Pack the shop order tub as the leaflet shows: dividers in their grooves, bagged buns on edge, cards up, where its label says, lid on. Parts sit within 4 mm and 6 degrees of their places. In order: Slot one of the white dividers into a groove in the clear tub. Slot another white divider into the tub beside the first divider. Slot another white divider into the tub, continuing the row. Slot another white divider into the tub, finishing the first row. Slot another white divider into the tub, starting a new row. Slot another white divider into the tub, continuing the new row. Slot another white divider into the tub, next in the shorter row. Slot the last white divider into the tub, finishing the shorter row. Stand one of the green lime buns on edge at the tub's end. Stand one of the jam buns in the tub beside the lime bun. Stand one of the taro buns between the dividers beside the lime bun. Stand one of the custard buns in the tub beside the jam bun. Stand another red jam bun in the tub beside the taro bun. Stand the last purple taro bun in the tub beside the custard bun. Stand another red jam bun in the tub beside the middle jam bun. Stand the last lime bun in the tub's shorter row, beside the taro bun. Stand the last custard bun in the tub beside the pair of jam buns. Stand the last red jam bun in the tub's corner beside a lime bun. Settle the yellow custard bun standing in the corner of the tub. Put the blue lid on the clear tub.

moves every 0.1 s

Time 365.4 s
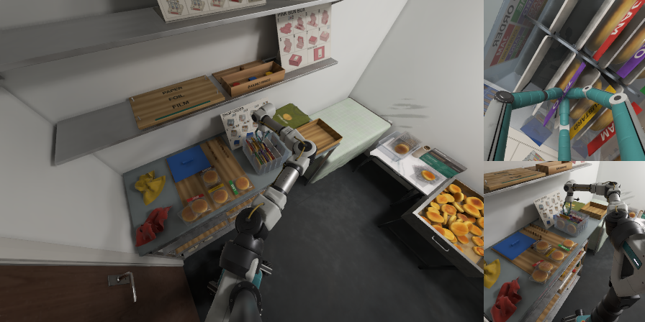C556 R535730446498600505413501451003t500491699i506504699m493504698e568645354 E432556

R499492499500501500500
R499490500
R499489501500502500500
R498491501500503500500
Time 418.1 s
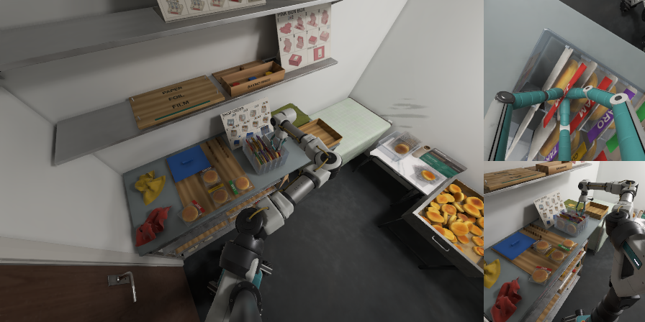C556 R559726423495600496411494455004t500492699i506505699m493505699e584639335 E432556

hold
hold
hold
hold
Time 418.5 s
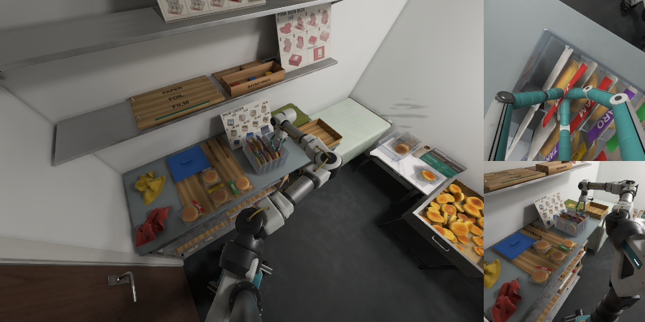C556 R559726423495600496411494455003t500492699i506505699m493505699e584639335 E432556

hold
hold
R500501499500499500500i498497499
R500504500
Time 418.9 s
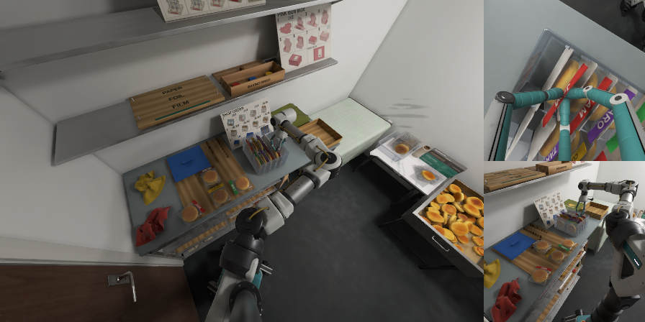C556 R560726423495600496411494454003t500492699i506505699m493505699e584639335 E432556

R499505499
R498505499
R497504498
R497504497
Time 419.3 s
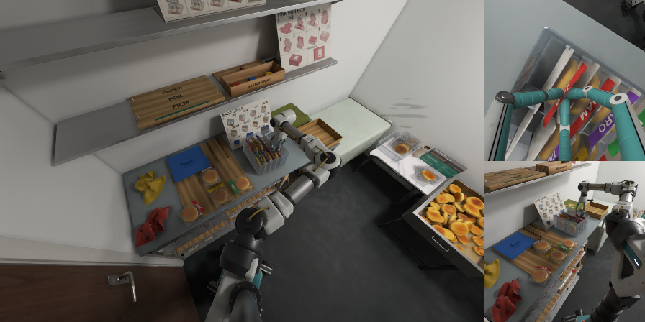C556 R559728423495600496411494454003t500492699i506505699m493505699e584640336 E432556

R497503497
R497501498
hold
R498499499
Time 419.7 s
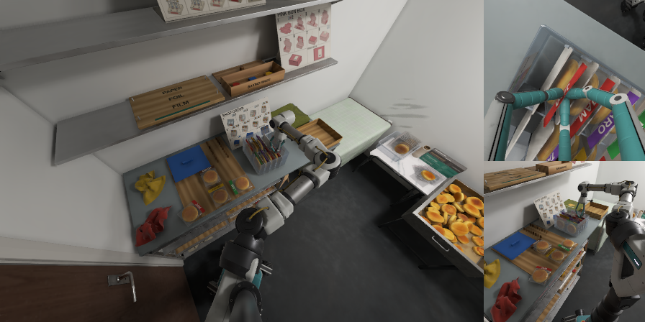C556 R559730423495600496411494454003t500492699i506505699m493505699e584640336 E432556

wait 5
Rt500502499
Rt500499500i501499500m499500500
Rt500495500i505502500m495502500
Rt500493501i508503501m493503501
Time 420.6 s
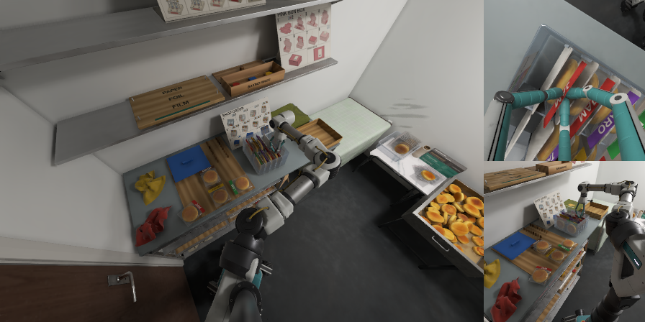C556 R558730423495600496411494454005t500491699i506505699m492505699e584640336 E432556

Rt500494500i507503500
Ri504502500
hold
hold
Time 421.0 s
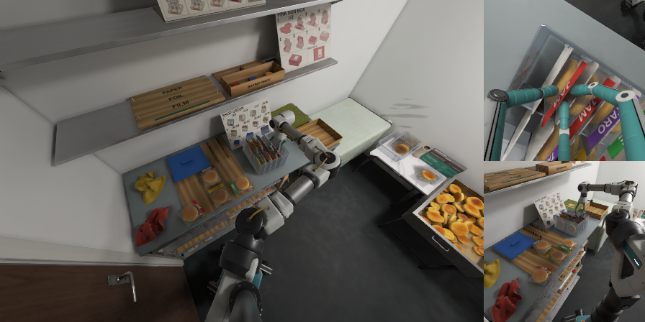C556 R558730423495600496411494454019t500484699i514508699m486508700e584640336 E432556

hold
hold
hold
R499497499
R499494499
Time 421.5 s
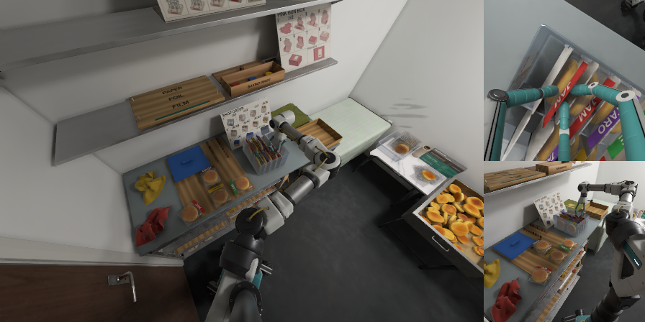C556 R558729423495600496411494454019t500484699i514508699m486508700e584640336 E432556

R499489499
R500484498
R500481499
R499481499
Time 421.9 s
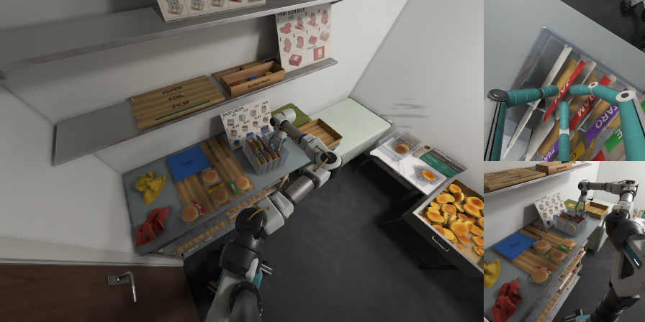C556 R559725423495600496411494454019t500484699i514508699m486508700e584639335 E432556

R499486499
hold
hold
hold
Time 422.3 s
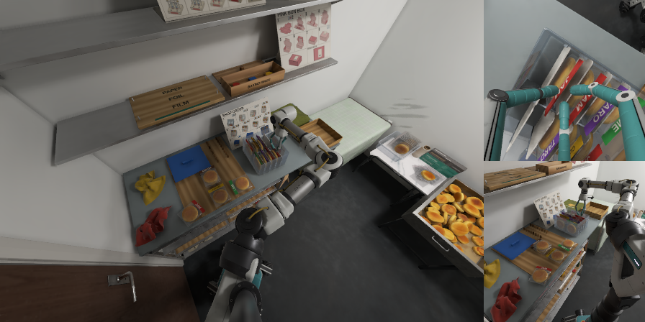C556 R559722423495600496411494454019t500484699i514508699m486508700e584638335 E432556

R499497499t500499500i501500500m499501500
R497489497t500493500i506503500m494504500
R493480494500500499500t500488500i510506500m489506500
R481477486t500485500i514508500m486508500e500497499
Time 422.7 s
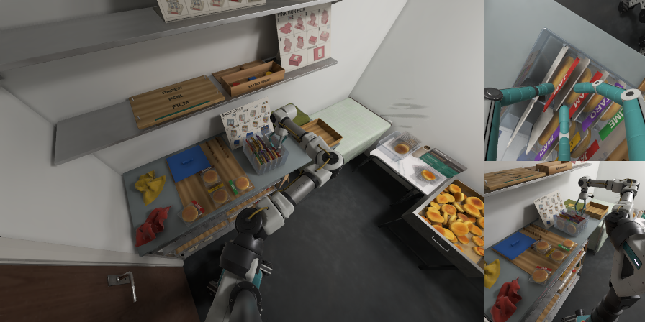C556 R557718422496600496411494454038t500474699i522512699m478512700e584637334 E432556

R469480477500501498500t500484500i515509500m485508500e501495497
R457487470500501498500t500483500i515509500m485509500e502496496
R451493465499502498500t500483500i515509500m485509500
R447498462499502498500t500488500i511506500
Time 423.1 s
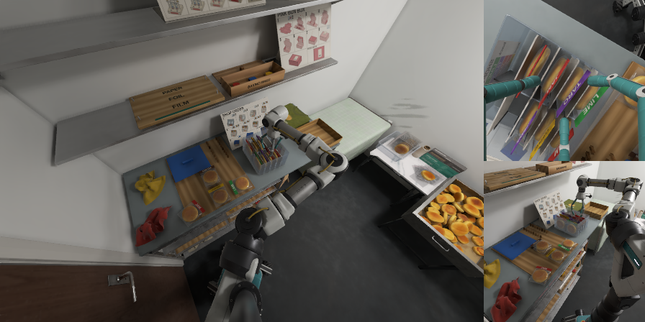C556 R544715412498600496410497456082t500452699i541524700m459524700e586635331 E432556

R446501461499501498500
R446504460499501498500m498501500
R447507460499501498500
R447510461e492502512
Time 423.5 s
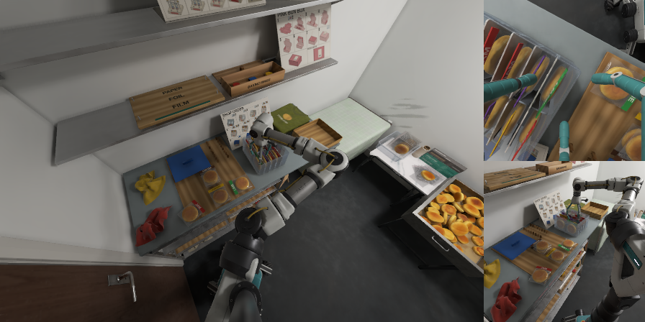C556 R526716399501600496410499457089t500449699i544525700m456525700e585632332 E432556

R448513461499501499500e491505515
R450516461499500499500e489505517
R451519461499500499500e486505520
R452524462e484505522
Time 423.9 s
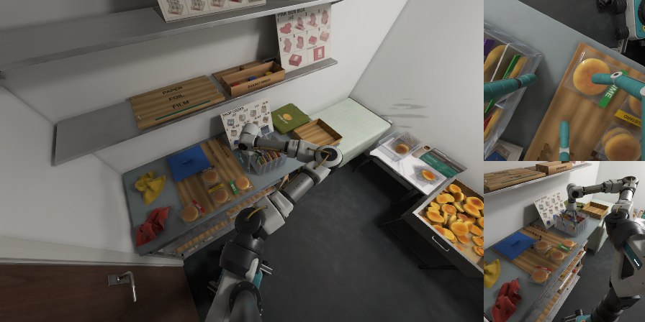C556 R509722387503600495410501457089t500449699i544525700m456525700e582633337 E432556

R454527462499500499500e482509525
R456531463499499500500
R459534464
R463536467499498500500
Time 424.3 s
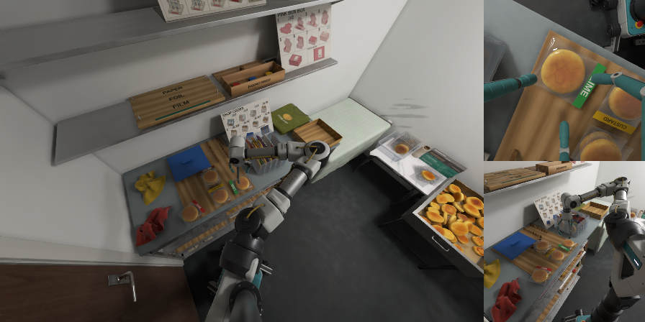C556 R494733375504600495410501456089t500449699i544525700m456525700e575636346 E432556

R468535470
R474532474
R479527479500499500500
R487517486
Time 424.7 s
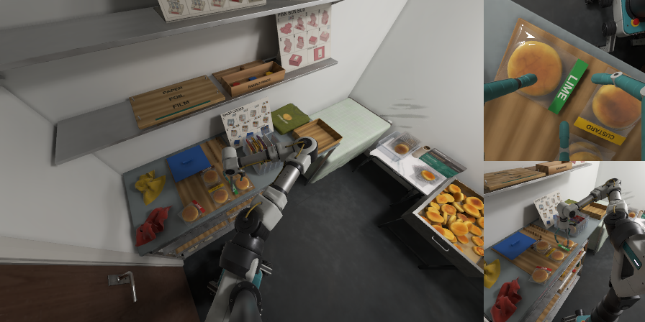C556 R485744367505600494411502455089t500449699i544525700m456525700e567639354 E432556

hold
hold
hold
hold
hold
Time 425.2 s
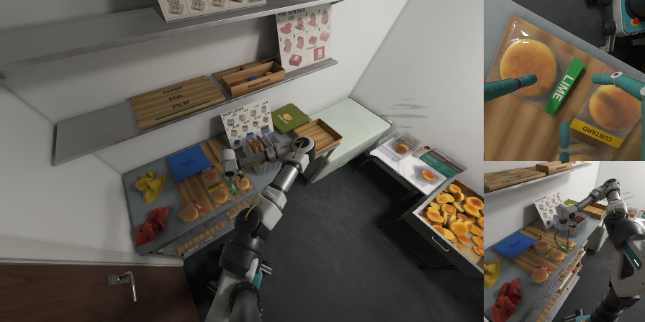C556 R484746366505600494411501455089t500449699i544525700m456525700e566640356 E432556

hold
hold
R501499499
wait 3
R501507498500501504500
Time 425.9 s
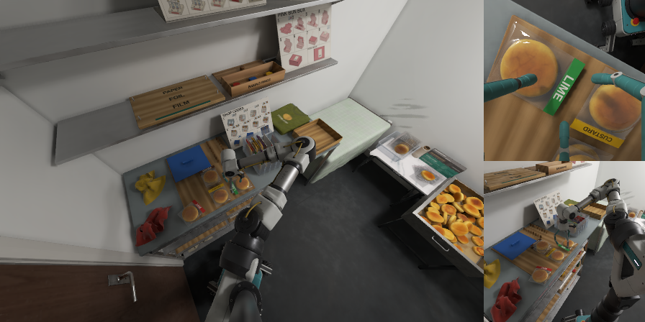C556 R485746366505600494411501455089t500449699i544525700m456525700e566640355 E432556

R501515498500501507500
R501519498501501507500e507500494
R501518498502501504500
R501513499504500499500
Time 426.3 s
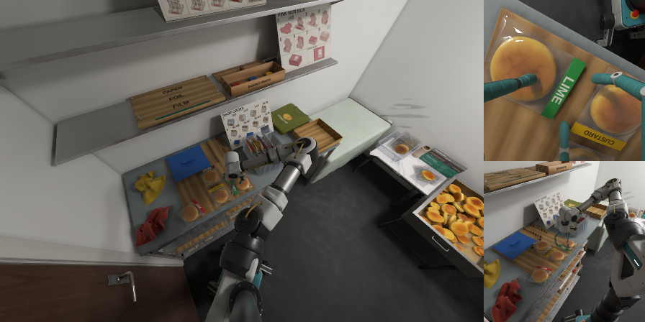C556 R484751366498600495410496456089t500449699i544525700m456525700e568639354 E432556

R502509499506500495500
R502507500507500491500
R502507500508500489500
R501507500508500488500
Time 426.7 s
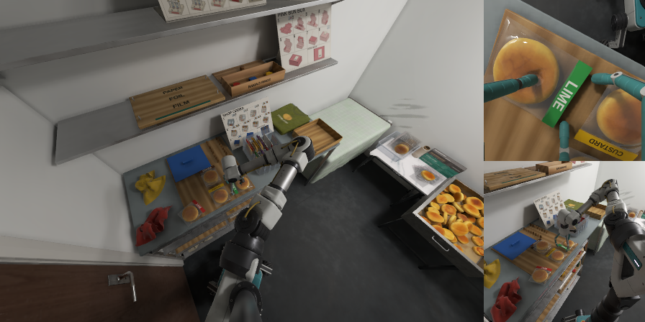C556 R486754367506600502410507456088t500451699i544525700m456525700e563641358 E432556

R501506499507500488500t500497501
R501504499505500492500t500496501
hold
Rt500495501
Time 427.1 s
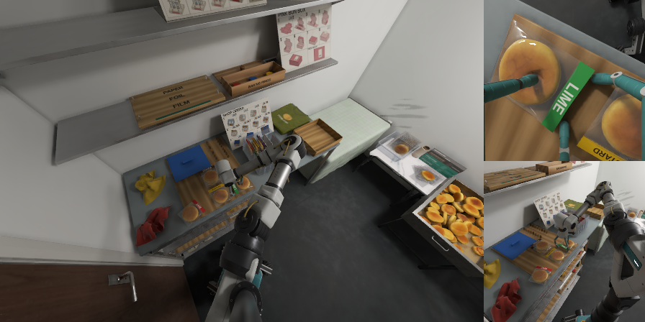C556 R487755367517598509412519457088t500451700i544525700m456525700e558645363 E432556

R502501500
Rt500495500
hold
hold
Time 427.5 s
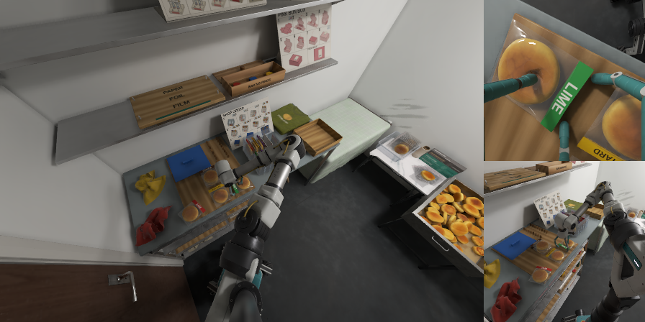C556 R487756367517598509412520457089t500449700i544525700m456525700e557645363 E432556

R503499503502501495500t500505500i495497500m505497500
R504498505505501489500t500511500i490495500m510494500
R502497505507501484500t500512500i489494500m510494500
R499495502509500481500t500512500i489494500m511494500
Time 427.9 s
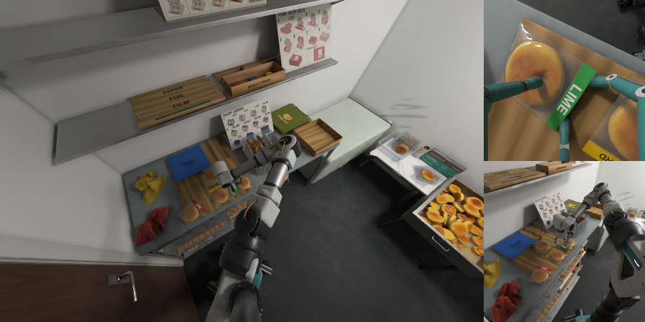C556 R488755369527595513414530459069t500460699i536521700m464521700e552649366 E432556

R496494499510500480500t500512500i490494500m511494500
R493495496510500480500t500512500i490494500m511494500
R492497495508500484500t500512500i489494500m511493500
R493499494506500489500t500512500i489494500m511493500
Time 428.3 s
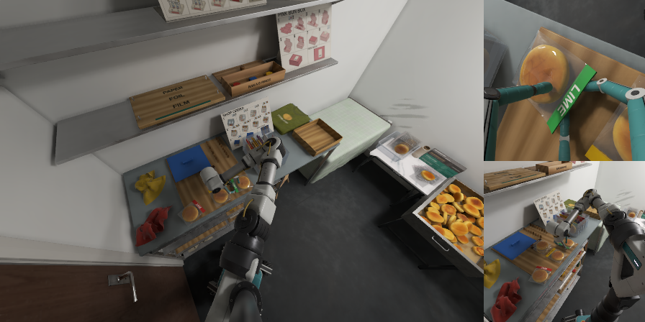C556 R488753369547585522423552463039t500475699i523514700m477513700e537660372 E432556

R495501495t500512500i489494500m511493500
R497501496t500512500i489493500m512493500
R498501497501500499500t500502500i497498499m504498499
Rt500506498i493495497m508495497
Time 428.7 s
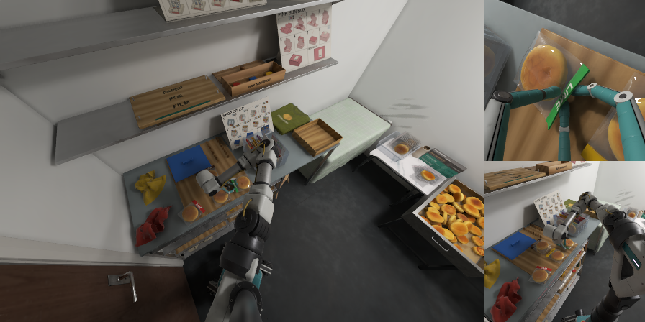C556 R486754368552582525426557465014t500488700i512508700m489507700e532664373 E432556

Rt500506498i493495497m507495497
R501497499m507496498
R503489500
R506480502499500500500
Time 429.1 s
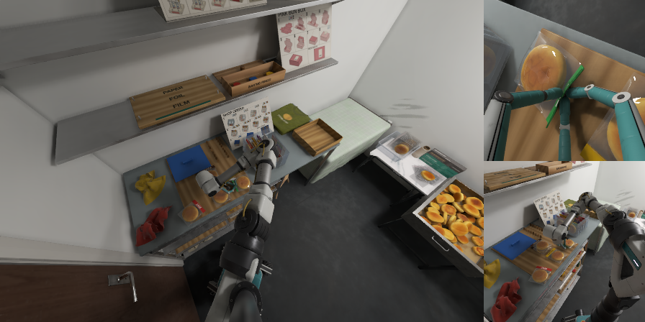C556 R487753368552582525426558465004t500491699i508505698m494504698e532663373 E432556

R510468504498500501500
R515460507496501501500
R522454510492502501500
R527451514488503502500
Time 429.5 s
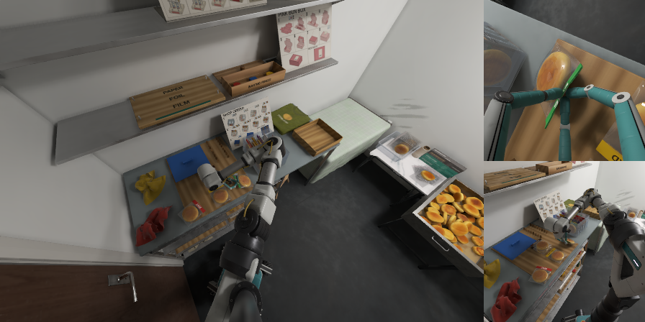C556 R491741370551583521425555463003t500491699i507505698m495504698e541656371 E432556

R531448517486503503500e550471477
R532446520485503505500e551473473
R530445523487503508500e549471470
R528444525489501511500t500503499e544463467
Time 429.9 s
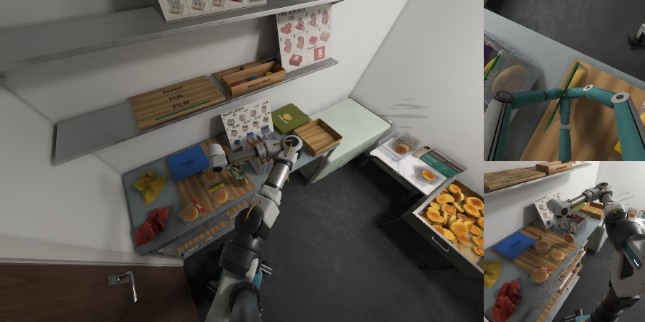C556 R501724376546589505421543457003t500491699i507504698m495504698e558646362 E432556

R524442528493500514500e539456464
R521441531496498516500e535451461
R519442535499497518500i498499500m502497499e529454461
R518444539501497518500e526466464
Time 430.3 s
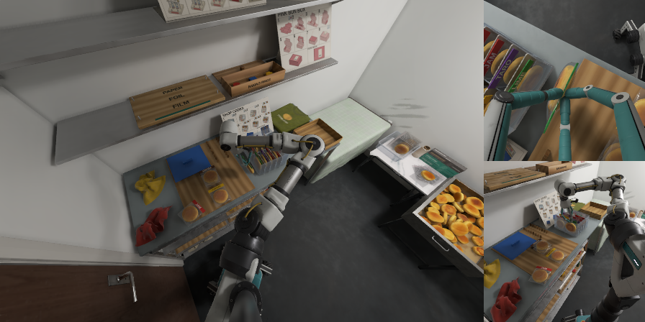C556 R507706386529596499415525453002t500492698i506504698m494504698e570630349 E432556

R521449543502498517500
R524455546502498516500
R527463550502499514500
R530470553502499512500
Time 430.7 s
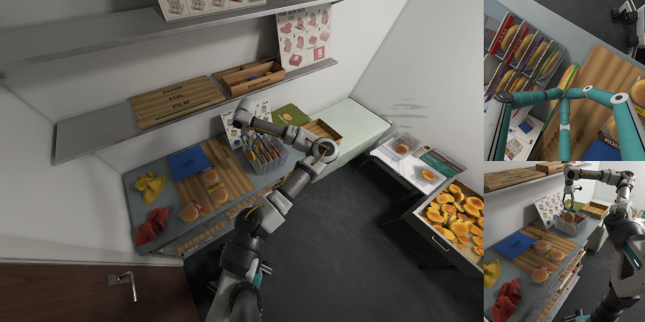C556 R514690403510600501413509452002t500492698i506504698m494504699e576626341 E432556

R532477555502500509500
R534484556502501507500
R535491556503502505500
R535496556503502503500i499498499
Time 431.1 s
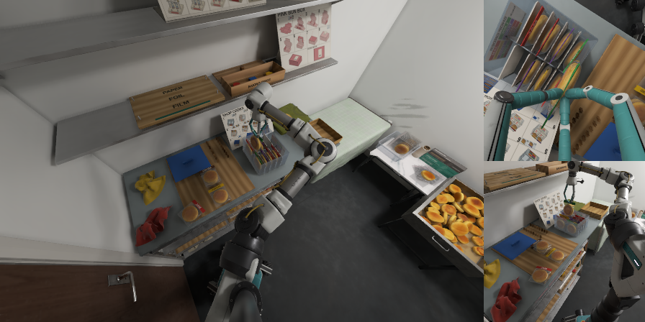C556 R525684422500600502412501453002t500492698i506505698m494504699e575628344 E432556

R536500556503502502500
R535502555502502501500
R532503552502503500500
R529503546
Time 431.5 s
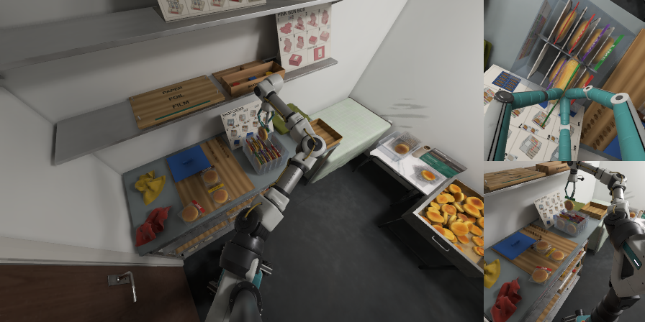C556 R537684441497600504411499455002t500492698i506505698m494504699e568632351 E432556

R523503536502502499500
R517502525
R510500514
hold
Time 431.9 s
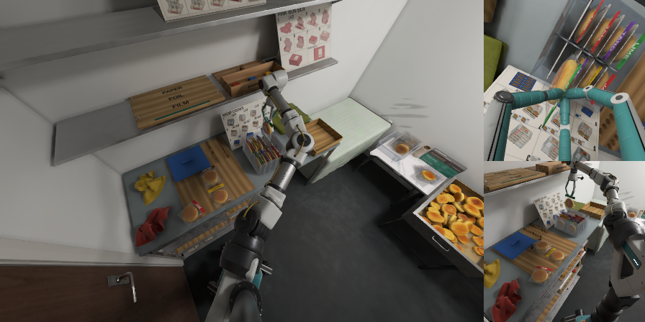C556 R543686451497600505410499456002t500492698i506504698m494504699e560635358 E432556

hold
hold
hold
hold
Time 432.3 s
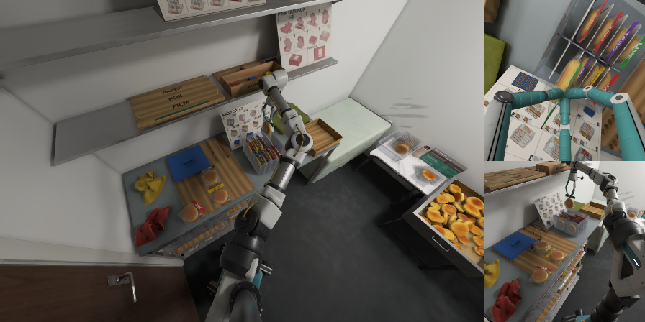C556 R544686452498600505410500456002t500492698i506504698m494504699e559635358 E432556

hold
hold
hold
hold
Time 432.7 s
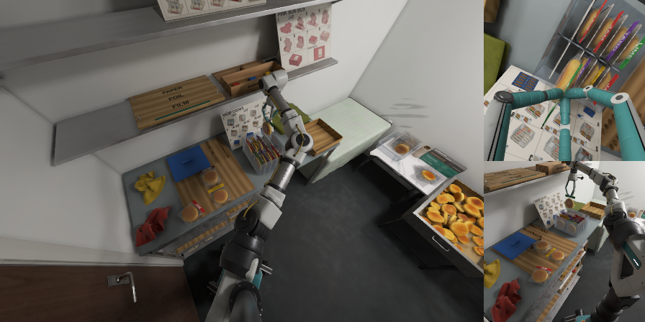C556 R544686452498600505410500456002t500492698i506505698m495504698e559635358 E432556

hold
hold
hold
hold
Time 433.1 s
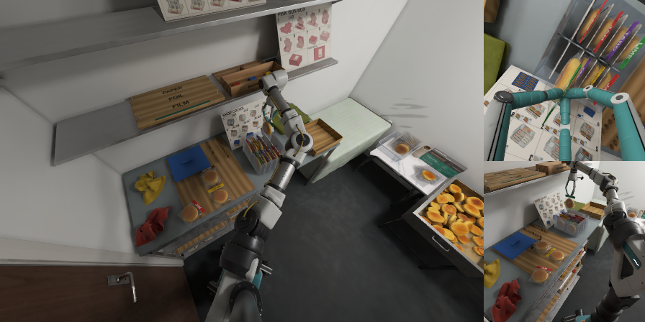C556 R544686452498600505410500456002t500492698i506505698m495504698e559635358 E432556

hold
hold
R500507498
R500517499500499500500t500502500m501498499
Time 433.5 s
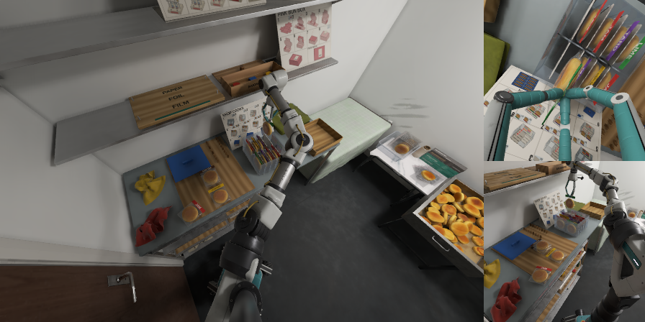C556 R544686453498600505410500456002t500492698i506505698m495504698e560635358 E432556

R500530499500498500500i500499500
R500539499
R500545498
R500547498
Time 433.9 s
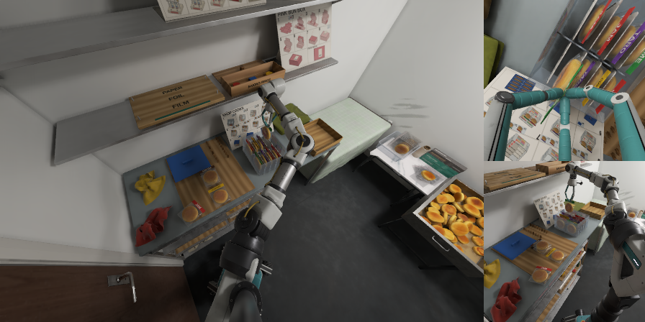C556 R544699453498600505411500455003t500492699i507505698m495504698e562637357 E432556

R501547498m501499500
R501547497
R502546497
R503543498
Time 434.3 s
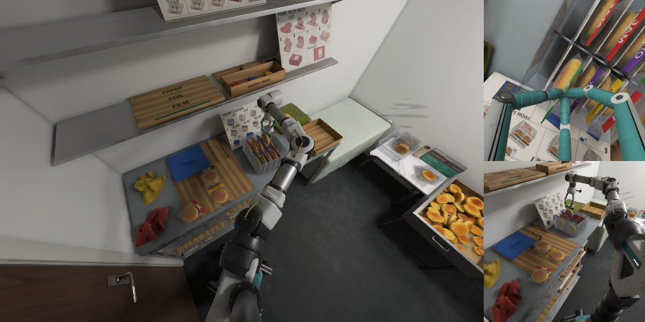C556 R544716453498600505411500455003t500492699i507505698m495504698e563639356 E432556

R503535498
R502528499
R501518498501500500500
R500511498
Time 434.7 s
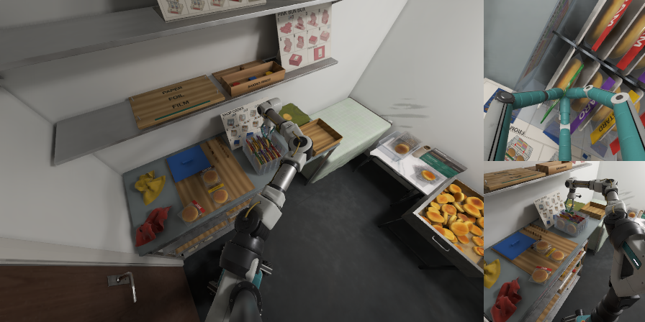C556 R545727453497600505411500455003t500492699i507505698m495504699e563641357 E432556

R499505497
R498503497
R497502497
R497501497
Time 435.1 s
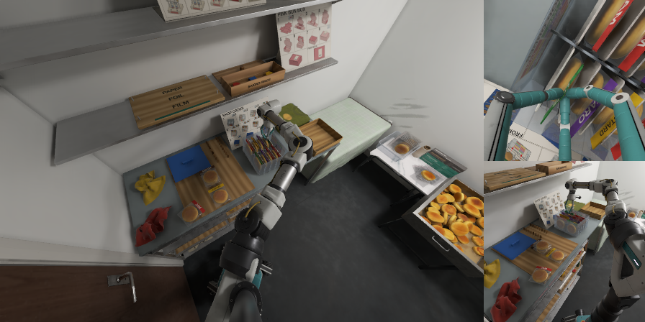C556 R545729453497600506411500455003t500492699i507505698m495504699e563641357 E432556

hold
hold
hold
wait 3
R499499497
